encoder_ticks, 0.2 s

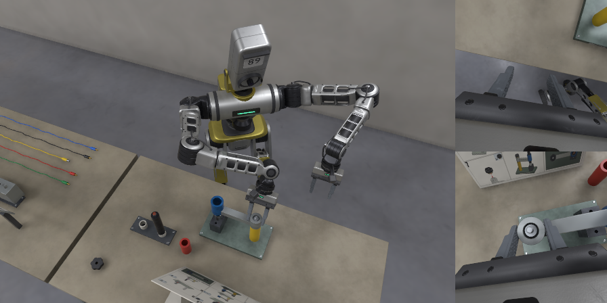R joints 107 9 -107 89 -106 90 112, 526 -45 182, 49 -31 -82, -54 -84 0, 46. L joints 124 61 -123 115 -83 62 17, 453 237 172, 29 -19 -94, -54 -84 0, 62. Torso joints 377. Base. Camera 1097 -229 1367, -61 9 -79, 17 99 -2
3265,2146,835,3057,844,3068,3323,46,3455,2744,648,3355,1105,2752,2246,62,377,0,0,2048

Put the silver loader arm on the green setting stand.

3264,2141,833,3053,848,3075,3318,36,3456,2745,648,3356,1105,2752,2247,62,377,0,0,2048
